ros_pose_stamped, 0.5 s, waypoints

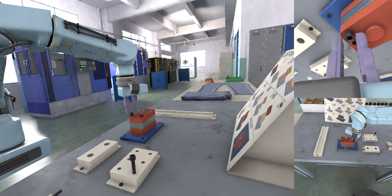R 271 -476 102, 0 0 -100, 89 -46 0, 17. Camera -171 -785 237, 87 46 -18, 45 -89 -8
pose: {position: {x: 0.2708, y: -0.4755, z: 0.1017}, orientation: {x: -0.854, y: -0.520, z: 0.002, w: 0.000}}
gripper: {position: 0.0167}

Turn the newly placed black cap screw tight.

pose: {position: {x: 0.2725, y: -0.4792, z: 0.0966}, orientation: {x: -0.710, y: -0.704, z: 0.002, w: 0.000}}
